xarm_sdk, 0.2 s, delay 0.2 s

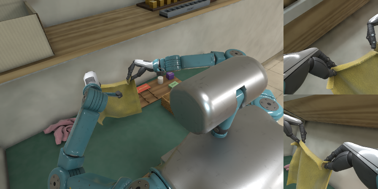R 593 -16 292, 27 63 -73, 84 22 50, 0, tips 17 39 126, 27 49 125, 3 47 124. L 593 158 326, 58 -18 -79, -79 9 -60, 0, tips 14 -36 125, 25 -48 125, 4 -50 126. Base. Camera -37 298 794, 64 -38 -66, -55 -83 -6
right.set_servo_cartesian([592.6, -15.9, 291.9, 145.3, -28.1, 122.7])
right.set_gripper_position(0)
right.move_thumb(16.8, 38.8, 125.6)
right.move_index(27.1, 48.8, 125.3)
right.move_middle(3.2, 47.0, 124.2)
left.set_servo_cartesian([592.7, 158.3, 326.4, -142.7, -4.9, -100.4])
left.set_gripper_position(0)
left.move_thumb(14.0, -35.9, 125.2)
left.move_index(25.4, -48.3, 125.1)
left.move_middle(4.1, -50.0, 125.9)
base.move(0.0, 0.0, 0.0)

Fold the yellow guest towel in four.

right.set_servo_cartesian([596.8, -22.1, 304.1, 152.8, -37.4, 122.3])
right.set_gripper_position(3)
right.move_thumb(17.4, 63.6, 115.3)
right.move_index(19.2, 35.4, 119.2)
right.move_middle(4.7, 42.5, 122.1)
left.set_servo_cartesian([594.4, 158.7, 309.7, -146.8, -6.4, -102.0])
left.move_thumb(17.2, -59.5, 116.5)
left.move_index(19.2, -35.2, 119.1)
left.move_middle(4.2, -42.2, 121.7)
base.move(0.0, -0.1, 0.0)
